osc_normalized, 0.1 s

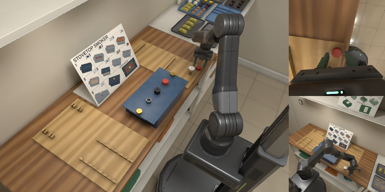R 358 -468 41, 0 0 -100, -98 -21 0, 51. Base. Camera 95 743 1036, 31 -58 -75, -84 -54 7

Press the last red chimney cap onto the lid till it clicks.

[0.002, -0.002, -0.031, 0.000, 0.000, 0.000, 0.07, 0.000, 0.000, 0.000]
